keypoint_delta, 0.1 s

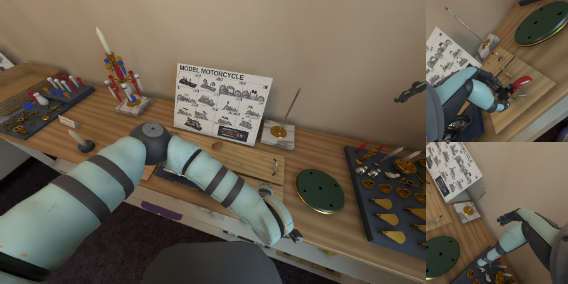R 442 214 253, 0 100 0, -3 0 100, 81, tips 13 -10 103, 18 89 104, 3 90 105. L 155 515 160, 0 100 0, -33 0 -94, 31, tips 13 -17 104, 20 -61 105, 5 -61 105. Base. Head -2 44. Camera 1363, 0 78 62, 100 0 0

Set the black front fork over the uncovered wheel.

R500500500 L500500500501500504499500496t500499500i501500500m501500500 B500500500 E500500
